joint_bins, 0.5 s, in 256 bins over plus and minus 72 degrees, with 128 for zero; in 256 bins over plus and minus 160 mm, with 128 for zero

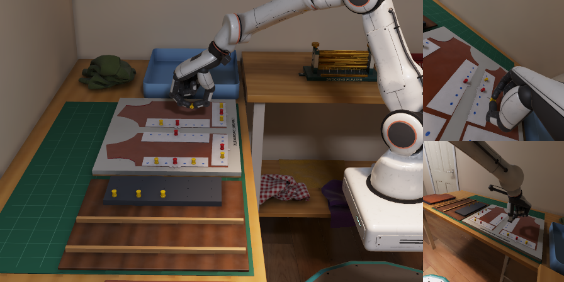R joints 37 20 98 20 35 -59, 623 -337 66, -1 -5 -100, 99 -16 -1, 0, tips 25 51 154, 26 79 156, 9 63 92, -15 59 82, -31 59 74. Torso joints 347. Base. Camera 562 1293 785, 0 -89 -46, -100 0 1

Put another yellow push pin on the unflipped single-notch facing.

115 115 146 65 111 214 0 128 128 128 128 128 128 128 128 128 128 128 128 128 128 128 128 128 128 128
